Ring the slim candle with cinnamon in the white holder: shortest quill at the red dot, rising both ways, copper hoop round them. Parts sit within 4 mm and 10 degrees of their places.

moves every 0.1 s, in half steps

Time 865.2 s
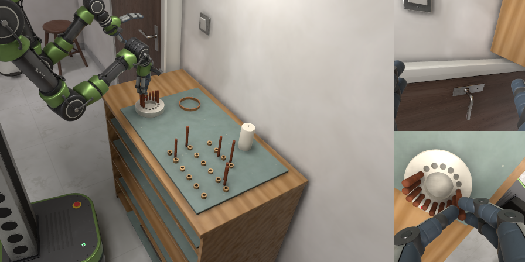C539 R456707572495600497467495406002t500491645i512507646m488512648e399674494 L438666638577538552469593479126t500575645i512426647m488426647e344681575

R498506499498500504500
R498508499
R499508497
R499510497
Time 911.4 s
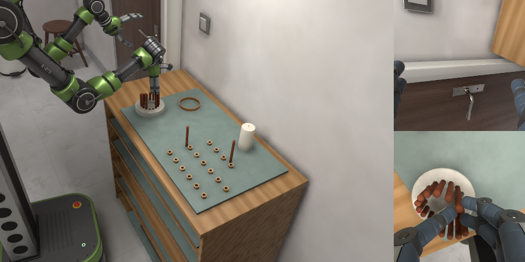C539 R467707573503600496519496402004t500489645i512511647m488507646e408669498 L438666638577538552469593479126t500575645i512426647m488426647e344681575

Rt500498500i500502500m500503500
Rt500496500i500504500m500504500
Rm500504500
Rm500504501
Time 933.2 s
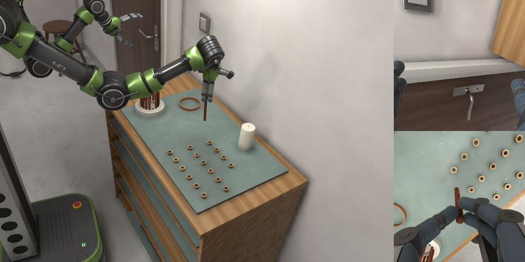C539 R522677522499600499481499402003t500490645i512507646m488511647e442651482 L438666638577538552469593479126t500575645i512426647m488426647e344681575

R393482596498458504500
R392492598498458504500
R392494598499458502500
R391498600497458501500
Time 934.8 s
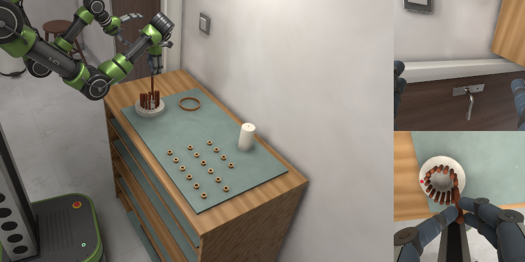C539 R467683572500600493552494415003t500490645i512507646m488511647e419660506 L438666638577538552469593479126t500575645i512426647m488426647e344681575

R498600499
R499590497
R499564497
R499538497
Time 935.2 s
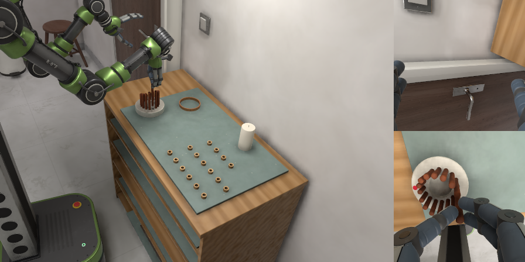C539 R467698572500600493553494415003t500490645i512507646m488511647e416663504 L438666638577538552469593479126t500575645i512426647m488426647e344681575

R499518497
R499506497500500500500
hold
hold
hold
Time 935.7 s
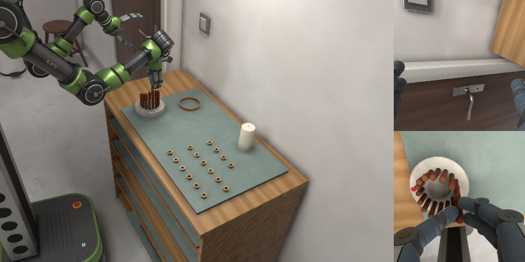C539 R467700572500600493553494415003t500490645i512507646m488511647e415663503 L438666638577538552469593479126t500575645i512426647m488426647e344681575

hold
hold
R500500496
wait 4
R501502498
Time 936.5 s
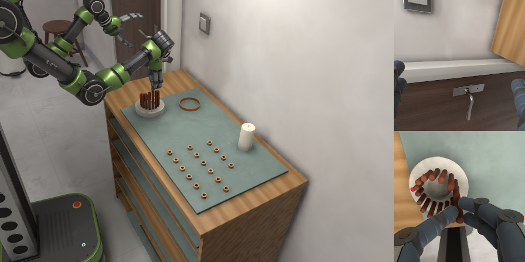C539 R467700572500600493553494415003t500490645i512507646m488511647e415663503 L438666638577538552469593479126t500575645i512426647m488426647e344681575

R503506499
R503510499
R501510498
R499512497
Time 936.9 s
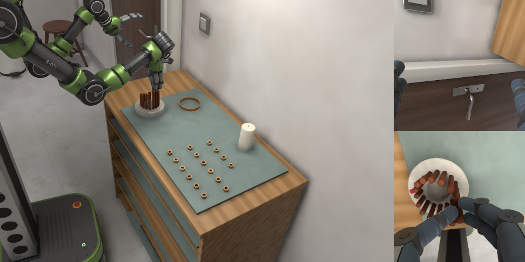C539 R468702572499600493553494415003t500490645i512507646m488511647e416663503 L438666638577538552469593479126t500575645i512426647m488426647e344681575

R499512497
hold
hold
Rt500501500
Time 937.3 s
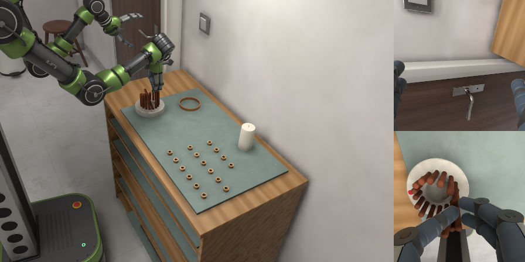C539 R468703572500600493553494415000t500491645i512507646m488509646e415663503 L438666638577538552469593479126t500575645i512426647m488426647e344681575

Rt500501500
Rt500503501i500497501m500496500
hold
Rt500499500i500499500m500499500
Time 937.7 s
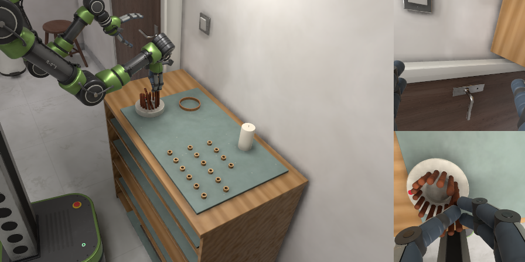C539 R468703572500600493553494415000t500493645i512506647m488506646e415663503 L438666638577538552469593479126t500575645i512426647m488426647e344681575

R499496497t500500499
R496488498501504498500t500499500i500502500m500502500
R492478499502508494500t500496500i500505500m500505500
R482474501504516491500t500494501i500506500m500506500
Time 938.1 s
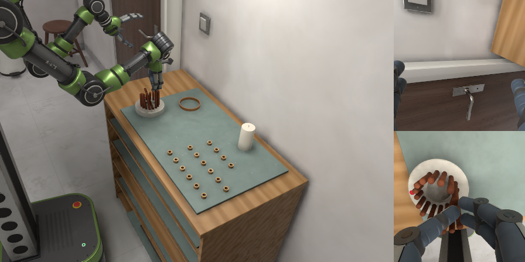C539 R468702572500600493551494414000t500492645i512507647m488508646e415664503 L438666638577538552469593479126t500575645i512426647m488426647e344681575

R469474502504524486500t500494500i500506500m500506500
R455480505504530484500t500494500i500506500m500505500
R446486505505532483500
R445494507505532483500
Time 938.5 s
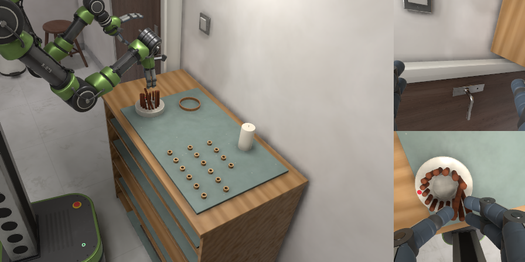C539 R461699573509600495536492407013t500484645i512514646m488514646e408669500 L438666638577538552469593479126t500575645i512426647m488426647e344681575

R449500507505530483500
R461506505504526484500
R473508502505520489500
R487506501503512493500
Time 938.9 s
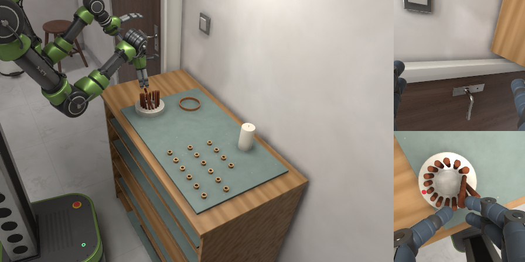C539 R456699574515599496523492403014t500484645i512515646m488514646e400673497 L438666638577538552469593479126t500575645i512426647m488426647e344681575

R494504500
hold
hold
R499498497
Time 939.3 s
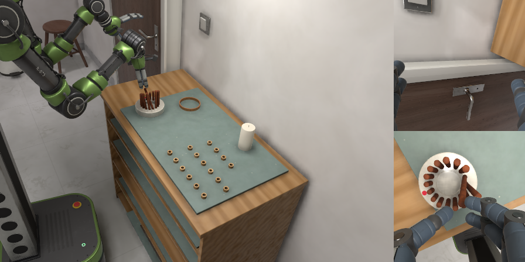C539 R455700574517599496520492402014t500484645i512515646m488514646e399673496 L438666638577538552469593479126t500575645i512426647m488426647e344681575

hold
R499502497
R505512498500502500500
R508522497499502502500
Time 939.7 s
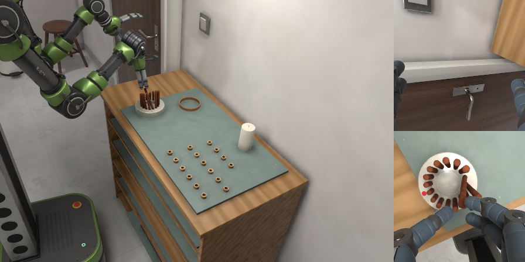C539 R455701574517599496520492402014t500484645i512515646m488514646e399673496 L438666638577538552469593479126t500575645i512426647m488426647e344681575

R510524496
R509520495
hold
R502506496
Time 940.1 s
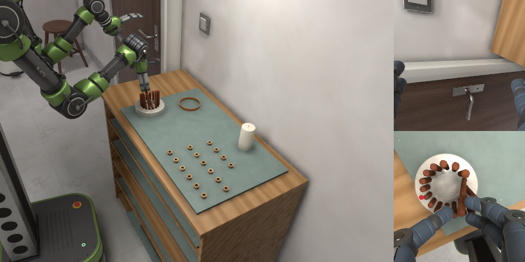C539 R457704574516599495519492402014t500484645i512515646m488514646e399673495 L438666638577538552469593479126t500575645i512426647m488426647e344681575

hold
Rt500504500i500495500m500496500
hold
Rt500504500
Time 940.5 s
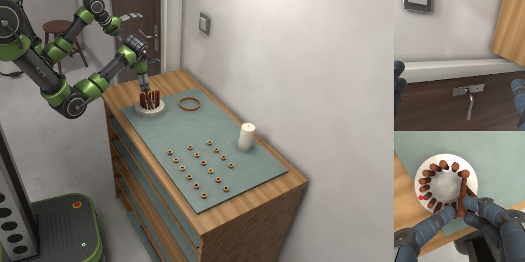C539 R457705574516599495519492402008t500487645i512511647m488512646e399673495 L438666638577538552469593479126t500575645i512426647m488426647e344681575

Ri500499500m500499500
Rt500500501i500499500
Rt500501500i500499500m500499500
Rm500500501
R503498497501504503500m500499500
R508496497503506503500
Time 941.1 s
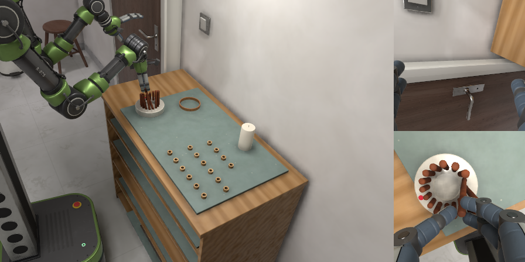C539 R457705574516599495519492402005t500488645i512510646m488511647e399673495 L438666638577538552469593479126t500575645i512426647m488426647e344681575

R514496497504510506500
R517496496503510508500
R519498495505512509500
R519500495505512509500
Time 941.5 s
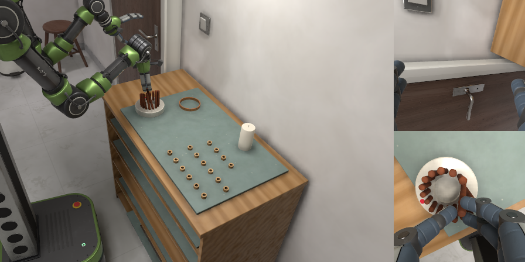C539 R460704574511599496514495401005t500488645i512510646m488510646e401673496 L438666638577538552469593479126t500575645i512426647m488426647e344681575

R520502493505512509500
R520502493505512509500
R518500492504512510500
R517498490504512510500
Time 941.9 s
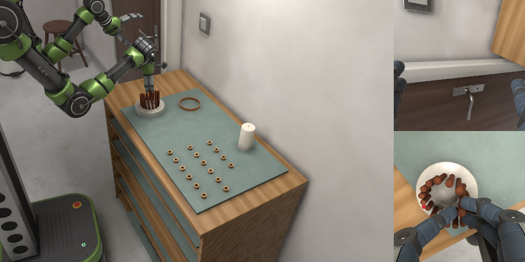C539 R462705573507600498508498400005t500489645i512510646m488510646e403672496 L438666638577538552469593479126t500575645i512426647m488426647e344681575

R515498489503512508500
R514498488501510507500
R511498489502508505500
R508498492502506505500
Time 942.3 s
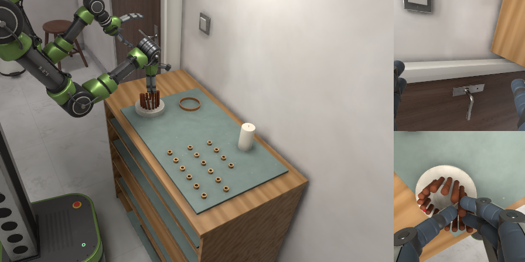C539 R465705572501600499502499400005t500489645i512510646m488510646e405671496 L438666638577538552469593479126t500575645i512426647m488426647e344681575

hold
R502498496
R500498496500502500500
hold
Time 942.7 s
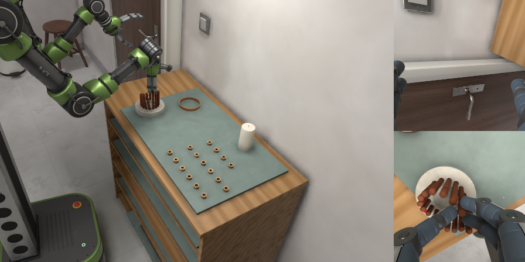C539 R466705571500600500500500400005t500489645i512510646m488510646e406671495 L438666638577538552469593479126t500575645i512426647m488426647e344681575

hold
hold
R498492499t500497500i500503500m500503500
R498484499
R496476498
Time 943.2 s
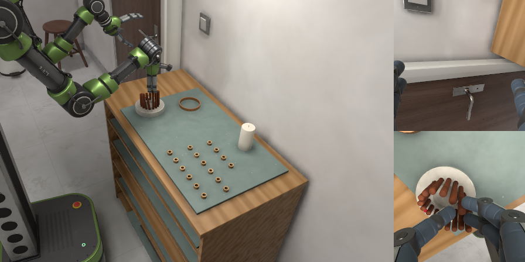C539 R466704571500600500499500400008t500487645i512511646m488512646e406671496 L438666638577538552469593479126t500575645i512426647m488426647e344681575

R495472496
R486476492500506500500
R476484486500510500500
R465496481500510500500
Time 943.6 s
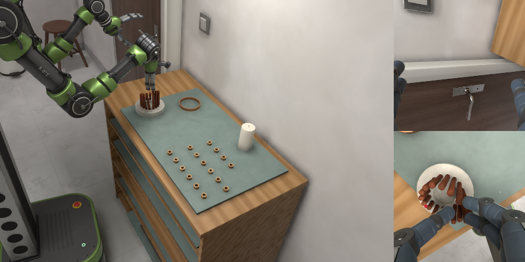C539 R464700571500600500497500400010t500486645i512513646m488513646e405671495 L438666638577538552469593479126t500575645i512426647m488426647e344681575

R464508478
R472520484
R482530490
R492532494
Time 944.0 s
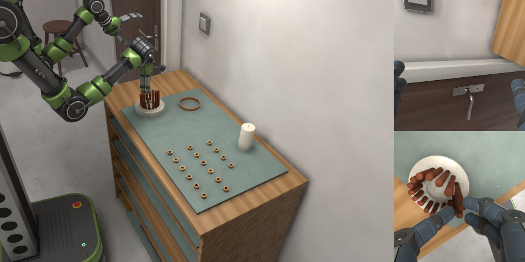C539 R460703568500600500494500400010t500486645i512513646m488513646e401674492 L438666638577538552469593479126t500575645i512426647m488426647e344681575

R495530496t500503500i500498500m500497500
R499522497t500502500i500499500m500499500
R500514500t500502500i500498500m500498500
R502504501t500501500
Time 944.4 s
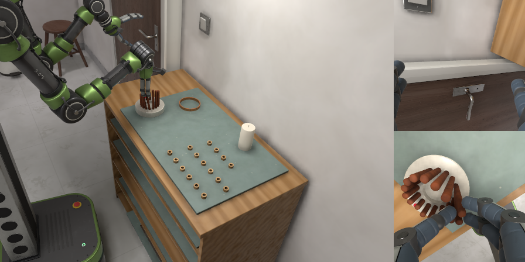C539 R460707568500600500494500400007t500488645i512511646m488512646e400675491 L438666638577538552469593479126t500575645i512426647m488426647e344681575

R503500503t500499500i500501500m500500501
R505498504t500502500i500499500m500499500
R507498505t500501500
R507498505t500501500i500499500
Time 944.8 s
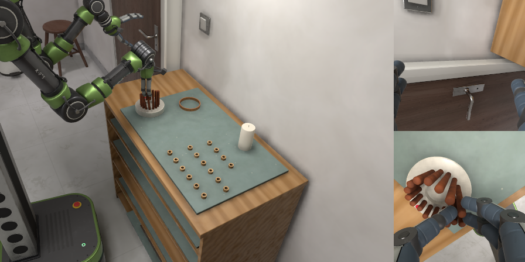C539 R461707569500600500494500400005t500489645i512511646m488511647e401674492 L438666638577538552469593479126t500575645i512426647m488426647e344681575

R506498502
R504498502
R504498502
hold
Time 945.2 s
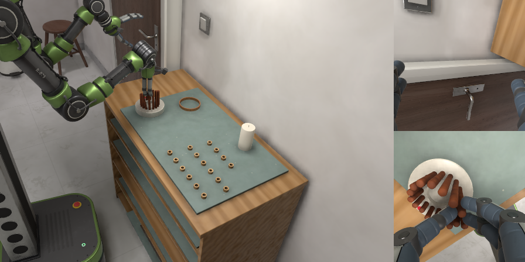C539 R461707570500600500494500400005t500489645i512510646m488511647e402674493 L438666638577538552469593479126t500575645i512426647m488426647e344681575

hold
hold
hold
R498494499
R500492500
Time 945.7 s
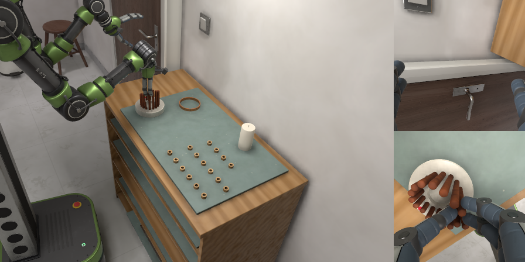C539 R462707570500600500494500400005t500489645i512510646m488511647e402673493 L438666638577538552469593479126t500575645i512426647m488426647e344681575

R500486500
R500482500
hold
hold
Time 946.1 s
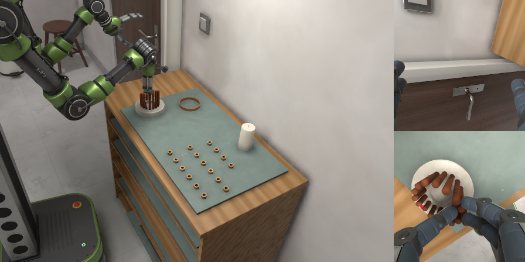C539 R462705570500600500494500400005t500489645i512510646m488511647e402673493 L438666638577538552469593479126t500575645i512426647m488426647e344681575

R499496497
hold
hold
hold
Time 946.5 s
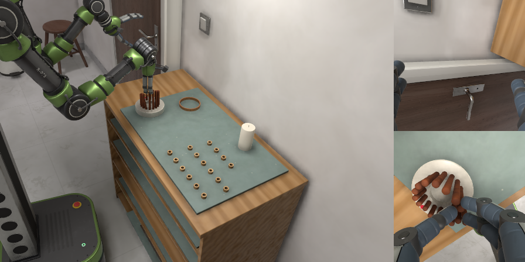C539 R462704570500600500494500400005t500489645i512510646m488511647e403673494 L438666638577538552469593479126t500575645i512426647m488426647e344681575

hold
hold
hold
R496490498500502500500t500498500i500502500m500502500
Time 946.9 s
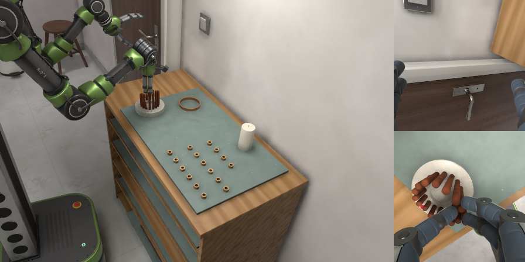C539 R462704570500600500494500400005t500489645i512510646m488511647e403673493 L438666638577538552469593479126t500575645i512426647m488426647e344681575

R494482498500506500500t500495500i500504500m500504500
R485480500500518500500t500495500i500505500m500505500
R474484500500528500500t500496500
R465496501500538500500t500495500i500505500m500505500
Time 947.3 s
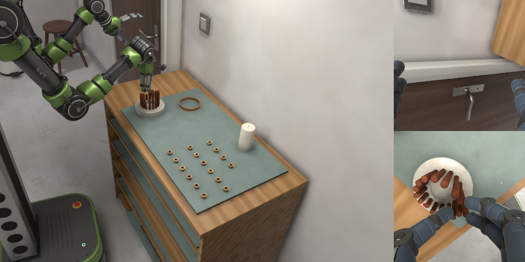C539 R460702570500600500484500401015t500484645i512515646m488515647e401673493 L438666638577538552469593479126t500575645i512426647m488426647e344681575

R465506501502540501500i500504500m500504500
R471520501500532500500t500496500i500504500m500504500
R483530499500520500500t500498500m500502500
R490534498500510500500
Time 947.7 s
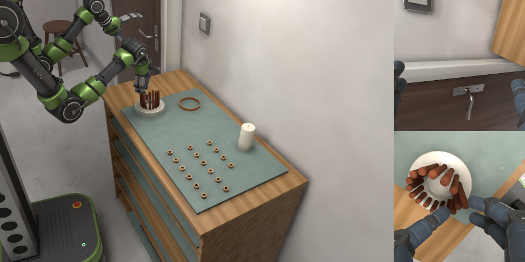C539 R456704571500600500469500405023t500480645i512519646m488519647e397675492 L438666638577538552469593479126t500575645i512426647m488426647e344681575

R496532498
R498524499
R500514500
R501506503
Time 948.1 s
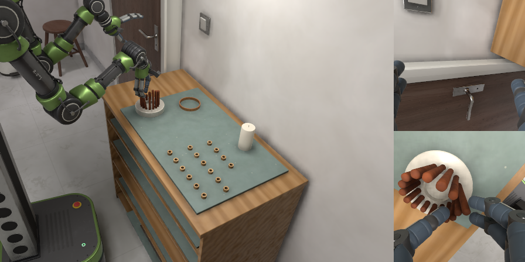C539 R455709571500600500467500406023t500479645i512519646m488519647e396676491 L438666638577538552469593479126t500575645i512426647m488426647e344681575

R502502505
R504500506
R505498504
R506498502
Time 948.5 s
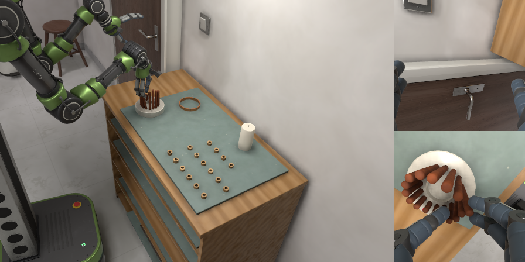C539 R456709572500600500467500406023t500479645i512519646m488519647e396675491 L438666638577538552469593479126t500575645i512426647m488426647e344681575

R506496500
R507496499
R507496499
R507498499
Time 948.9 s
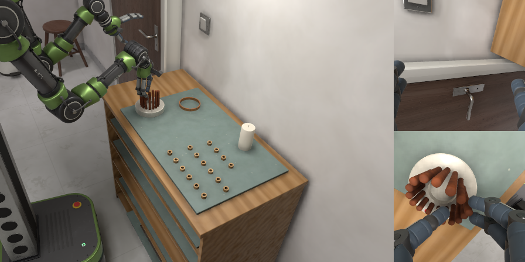C539 R458709572500600500467500406023t500479645i512519646m488519647e397675492 L438666638577538552469593479126t500575645i512426647m488426647e344681575

R506498500
R504498500
hold
hold
